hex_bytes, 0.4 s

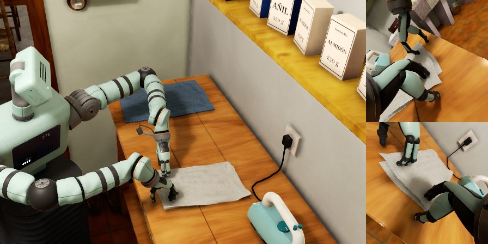R -36 1049 980, -7 100 -3, 94 7 32, 46, tips 13 11 105, 18 69 105, 3 69 105. L -42 1049 1130, -2 100 6, -32 -7 94, 46, tips 13 -10 104, 18 -68 105, 4 -68 105. Camera 1924, 2 59 81, 100 -4 0

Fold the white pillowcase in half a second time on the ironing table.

7C07F87FC8008008007028008008008008008008008008008337C07F78008008006F18008008008008008007F17F0807
